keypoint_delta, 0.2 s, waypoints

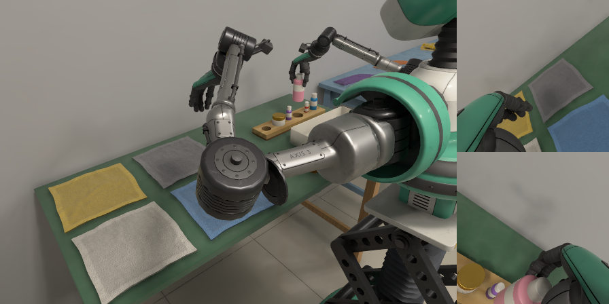R 275 484 1317, -1 100 0, -56 0 83, 39, tips 15 19 125, 24 73 125, 6 73 125, -10 43 56, -22 42 51. L -42 363 782, 0 100 0, 62 0 -79, 96, tips 15 12 123, 21 -106 124, 4 -106 125, -13 -107 122, -28 -104 102. Base. Camera 694, -2 53 85, 100 4 0

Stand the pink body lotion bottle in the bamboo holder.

R512508538492500513509499490t502520496i499490498m500490497r500500500l500500500 L500500500 B500500500
